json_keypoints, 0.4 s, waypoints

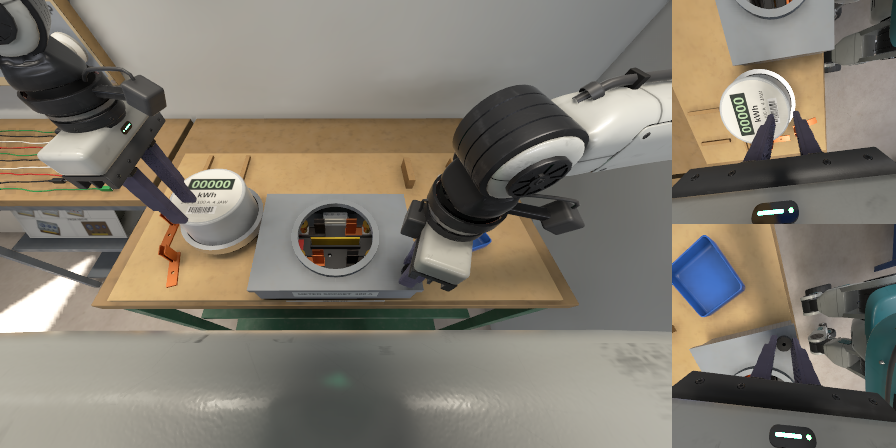R 278 -127 108, 1 0 -100, -93 38 0, 26. L 374 266 164, 0 0 -100, -100 0 0, 34. Base. Head 0 57. Camera 140 0 474, 54 0 -84, 0 -100 0
{"right": {"points": [277.4, -127.1, 228.4, 299.7, -135.4, 108.5, 256.6, -117.8, 108.3]}, "left": {"points": [373.8, 266.1, 284.0, 347.2, 266.1, 163.9, 401.0, 266.1, 164.1]}, "base": [0.0, 0.0, 0.000], "head": [-0.001, 1.002]}

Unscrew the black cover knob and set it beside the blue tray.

{"right": {"points": [285.7, -145.0, 246.9, 293.4, -151.0, 126.9, 278.0, -138.1, 127.0]}, "left": {"points": [373.8, 266.2, 284.3, 347.1, 266.1, 164.3, 400.9, 266.2, 164.3]}, "head": [-0.002, 1.000]}
